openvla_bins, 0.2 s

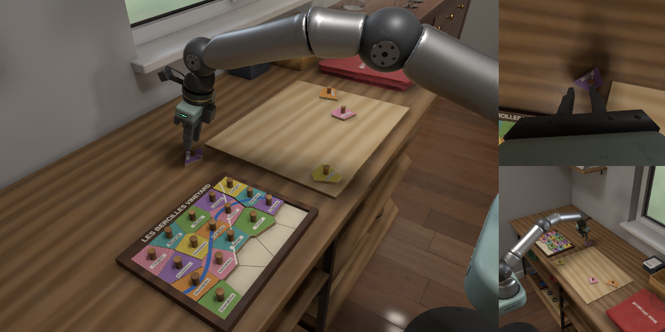R -142 -64 910, -20 72 66, 36 -57 74, 28. Camera 555, -4 -80 -60

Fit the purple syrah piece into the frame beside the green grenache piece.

125 125 144 129 134 137 66
